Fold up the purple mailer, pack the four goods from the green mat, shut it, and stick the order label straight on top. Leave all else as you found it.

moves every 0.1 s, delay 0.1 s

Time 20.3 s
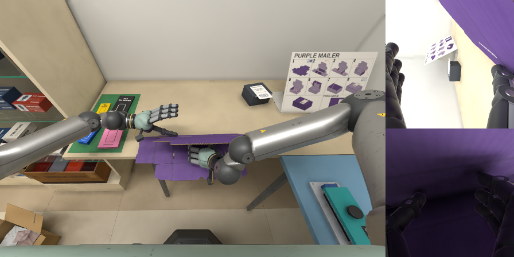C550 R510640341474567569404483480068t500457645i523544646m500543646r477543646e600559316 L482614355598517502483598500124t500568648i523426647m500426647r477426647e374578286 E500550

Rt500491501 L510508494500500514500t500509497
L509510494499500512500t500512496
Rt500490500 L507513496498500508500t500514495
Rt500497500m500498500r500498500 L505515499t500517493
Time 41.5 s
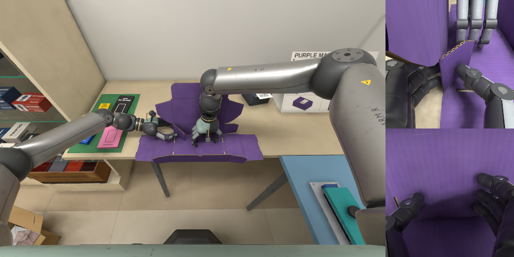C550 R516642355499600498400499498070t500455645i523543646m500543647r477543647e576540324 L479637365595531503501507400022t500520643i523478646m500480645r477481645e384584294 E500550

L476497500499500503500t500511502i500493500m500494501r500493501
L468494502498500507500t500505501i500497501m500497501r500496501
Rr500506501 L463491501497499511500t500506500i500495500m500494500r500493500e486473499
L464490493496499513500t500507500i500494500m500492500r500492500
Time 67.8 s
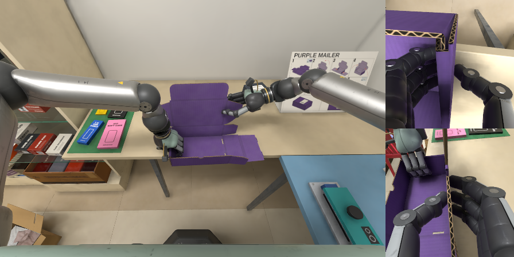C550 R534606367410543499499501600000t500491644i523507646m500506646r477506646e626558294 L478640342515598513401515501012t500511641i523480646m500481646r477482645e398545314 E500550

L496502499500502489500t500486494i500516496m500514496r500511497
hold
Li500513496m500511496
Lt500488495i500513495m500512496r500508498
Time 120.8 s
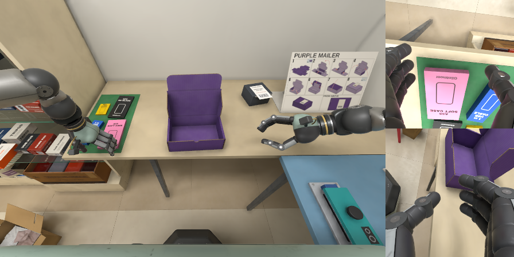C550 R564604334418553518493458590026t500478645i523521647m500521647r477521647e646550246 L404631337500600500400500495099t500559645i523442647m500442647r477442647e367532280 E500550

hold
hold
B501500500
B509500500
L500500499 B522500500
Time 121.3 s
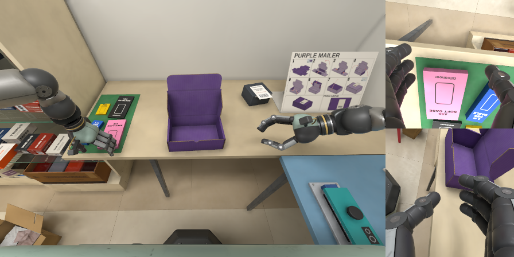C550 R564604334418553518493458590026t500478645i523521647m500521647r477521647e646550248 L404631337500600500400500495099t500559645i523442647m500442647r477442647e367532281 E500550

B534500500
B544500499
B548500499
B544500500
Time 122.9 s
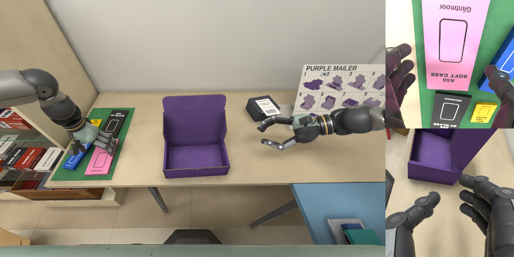C550 R564604334418553518493458590026t500478645i523521647m500521647r477521647e646550246 L404631337500600500400500495099t500559645i523442647m500442647r477442647e367532279 E500550

L500511498
L500522498t500501500m500499500
L500521498e500514505
L500515498e500513504
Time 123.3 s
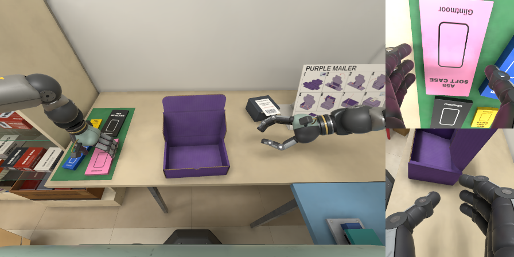C550 R564604334418554518493458590026t500478645i523521647m500521647r477521647e646550246 L404637336500600500400500495100t500559645i523442647m500442647r477442647e367536281 E500550

L500513498
L500512499
L500507499
Lr500499500
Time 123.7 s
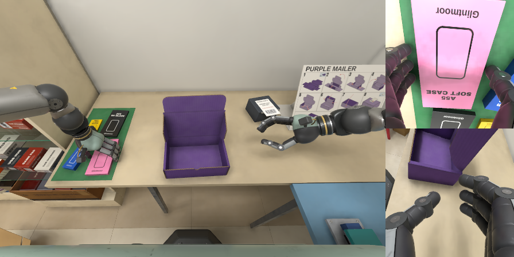C550 R564605334418553518493458590026t500478645i523521647m500521647r477521647e646550246 L404643336500600500400500495100t500560645i523442647m500442647r477442647e367539282 E500550

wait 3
Lt500498500i500501500m500501500r500501500
Lt500495500i500504500m500504500r500504500
hold
L499501499i500499500m500505500r500504500
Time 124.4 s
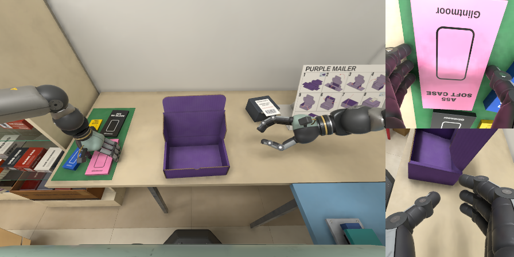C550 R564605334418553518493458590026t500478645i523521647m500521647r477521647e646551247 L404643336501600500400501495099t500559645i523442647m500443647r477443647e366539282 E500550

Lt500496500m500505500r500505500
Lt500496500m500505500
Lt500501500m500506500r500505500
Lm500506500r500505500
Lm500506500r500506500
Lm500506501r500506500
Lm500507501r500506500
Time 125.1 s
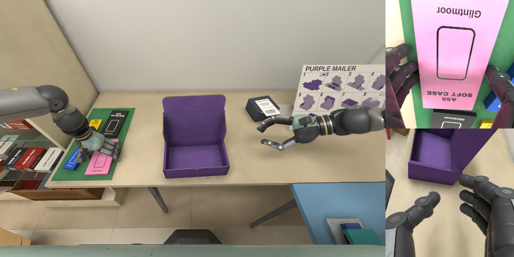C550 R564605334418553518493458590026t500478645i523521647m500521647r477521647e646550246 L404643336501600500400501495092t500558645i523441647m500448646r477449646e366539282 E500550

Lr500506501
Lr500506500
Lr500501500
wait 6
Lt500494500i500501500m500502500r500502500
Lt500489500i500503500m500504500r500504500
Lt500485501i500506501m500507501r500507501
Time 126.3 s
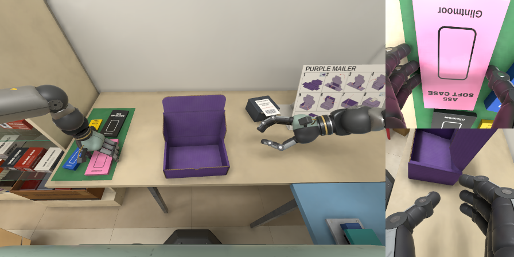C550 R564605334418553518493458590026t500478645i523521647m500521647r477521647e646551247 L404643336501600500400501495090t500557645i523442647m500449646r477453646e366539281 E500550

Lt500487501m500509501
L499500499i500506501m500510501r500510500
L499498499m500508500r500512499
L499494498
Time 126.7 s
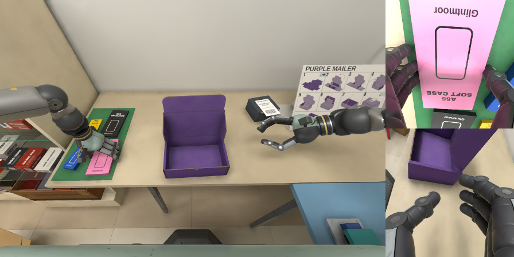C550 R564605334418553518493458590026t500478645i523521647m500521647r477521647e646550246 L404643336501600500400501495085t500554645i523445647m500451647r477452647e366539281 E500550

L501485497500502501500
L506476495500505501500
L520475489500515500500
L533479481500526500500
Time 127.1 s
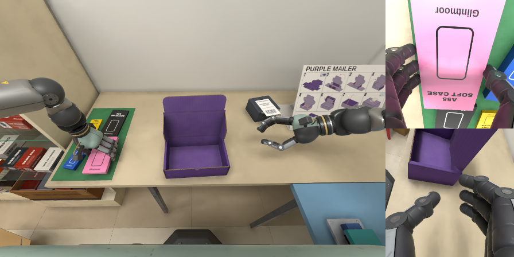C550 R564605334418554518493458590026t500478645i523521647m500521647r477521647e646550246 L408635334500600500400500506084t500555645i523448648m500452647r477453646e366536280 E500550

L541482477500532501500e509486510
L545482475500535501500e512484514
L546482475499535500500e515483517
L546483475499534500500e517484520
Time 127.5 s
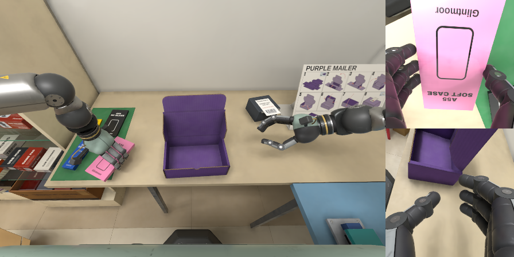C550 R564604334418553518493458590026t500478645i523521647m500521647r477521647e646550246 L427626324500600500416500554084t500555645i523448648m500452647r477453646e371529285 E500550

L546486478500533500500e523483524
L547487481499531500500e528482528
L548489484499527500500e534482530
L548491487499524500500e537483530
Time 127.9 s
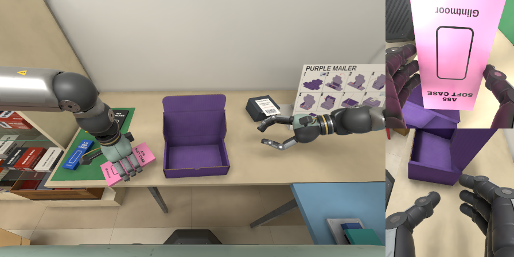C550 R564604334418554518493458590026t500478645i523521647m500521647r477521647e646550246 L448621316499600500450499587084t500555645i523448648m500452647r477453646e383521297 E500550

L550493491500521499500e543487530
L552495494500518499500e547490530
L552497498500514499500e551492527
L552498502500512500500
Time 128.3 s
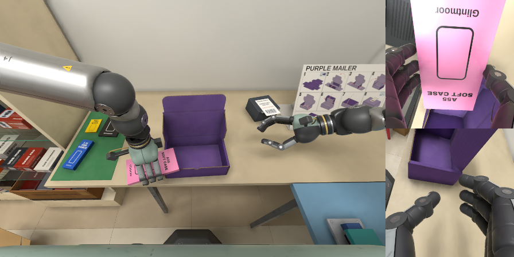C550 R564604334418553518493458591026t500478645i523521647m500521647r477521647e646550246 L471618314500600501476499597084t500555645i523448648m500452647r477453646e404516310 E500550

L553500503499511499500
L552500504500510499500
L545501510501508499500
L538503516500506500500e539503509
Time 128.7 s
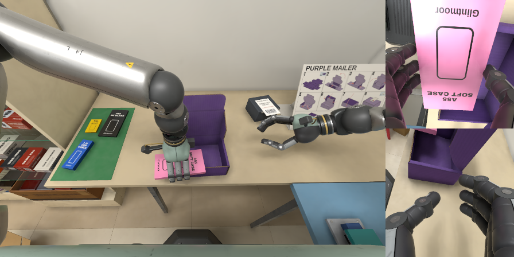C550 R563604334418553518493458590026t500478645i523521647m500521647r477521647e646550246 L493619317500600500491500600084t500555645i523448648m500452647r477453646e426516317 E500550

L527505526500503500500e529503506
L519506532e522504504
L509503522e510505503
L502500507e502503501
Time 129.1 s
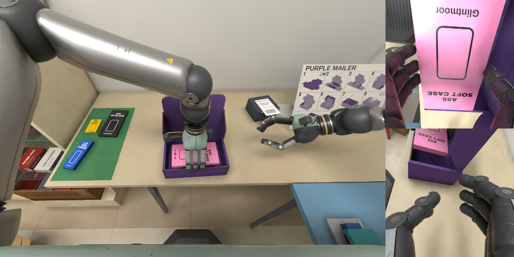C550 R563604334418553518493458591026t500478645i523521647m500521647r477521647e645550246 L502621327499600499494501600084t500555645i523448648m500452647r477453646e436518319 E500550

L499499500501500499500e499501500
hold
L499500500
L498509508
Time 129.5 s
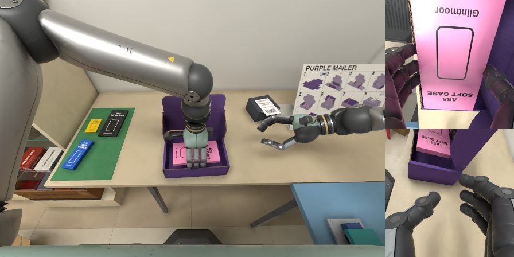C550 R563604334418553518493458590026t500478645i523521647m500521647r477521647e646550246 L502621328500600500494500600084t500555645i523448648m500452647r477453646e436518319 E500550

L498520514
L498530511
L499536504
L499532499
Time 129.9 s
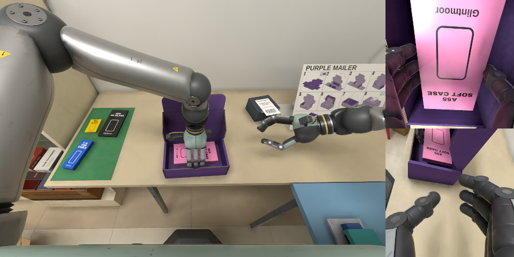C550 R563604334418553518493458591026t500478645i523521647m500521647r477521647e646550246 L502633332500600500494500600084t500555645i523448648m500452647r477453646e438526322 E500550

L499524499
L499515499
L499509499t500491500m500504500r500507500
L499504499t500497500m500501500r500502500
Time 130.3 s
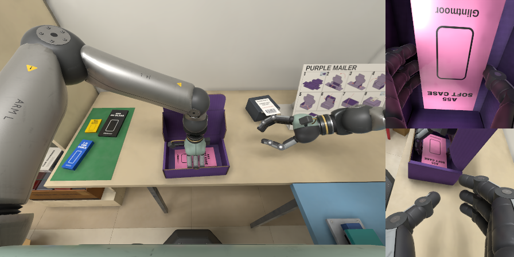C550 R563604334418553518493458590026t500478645i523521647m500521647r477521647e646550246 L502642332500600500494500600085t500555645i523448648m500452647r477453646e439531323 E500550

L499501499t500501500m500499500r500499500
Li500499500
Lt500501500i500498500m500499500
Lt500501500m500499500r500499500
Lt500502500i500496501m500498500r500498500
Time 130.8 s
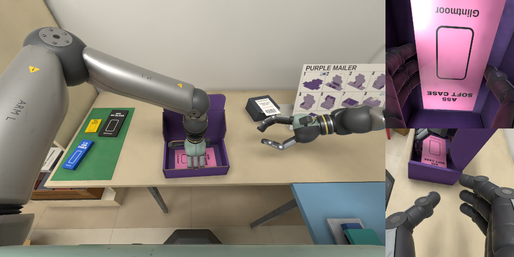C550 R563604334417553518493458590026t500478645i523521647m500521647r477521647e646550246 L502642333500600500494500600088t500557645i523447647m500450647r477451646e439532324 E500550

Lt500502500r500498500
Li500495501
hold
L499501498i500494500
L499497498
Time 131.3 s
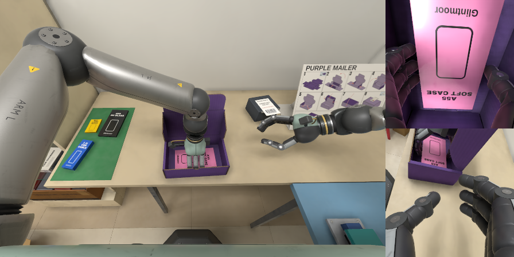C550 R563604334417553518493458590026t500478645i523521647m500521647r477521647e646550246 L502641333500600499494501600091t500558645i523447648m500449647r477450646e439531324 E500550

L499491498i500493499e500491498
L499474498t500499500i500497499m500499500
L498459496i500499499
L496456488
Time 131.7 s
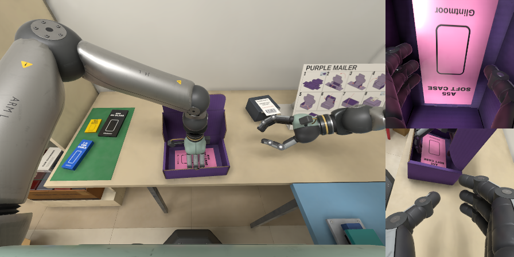C550 R563604334417553518493458591026t500478645i523521647m500521647r477521647e646550246 L502634332500600500494500600091t500558645i523442648m500449647r477449646e437524321 E500550

L492463478i500500499m500499500
L485475468500498500500m500498500r500498500
L478486462499496500500t500502500i500498500m500496500r500496500
L467493470499489500500t500503500i500496500m500494500r500493500e470494493
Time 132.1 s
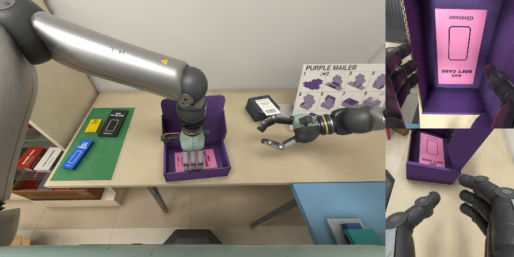C550 R563604334417553518493458590026t500478645i523521647m500521647r477521647e646550246 L497620322500600501492499600092t500558645i523443647m500447647r477449646e429517318 E500550

L457496483500482500500e461496490
L449498491500478500500t500501500i500499499e451501487
L445500496499476500500i500501499e447505483
L446501502499476500500e449506479
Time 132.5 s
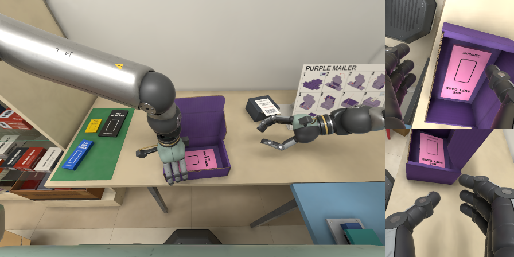C550 R563604334417553518493458590026t500478645i523521647m500521647r477521647e646550246 L479619315500600501465499594099t500560645i523440647m500442647r477443646e408517312 E500550

L449501507500476500500i500502500
L453501514500479500500
L455503520500480500500
L458504527500482501500
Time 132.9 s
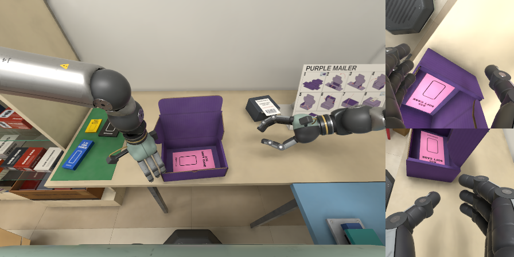C550 R564604334417553518493458590026t500478645i523521647m500521647r477521647e646550246 L457620320501600500435500576099t500559645i523441647m500442647r477443646e389522302 E500550

L461505533500484501500e483507488
L464506538500486500500e489506492
L465506541500486500500
L465506543501486500500
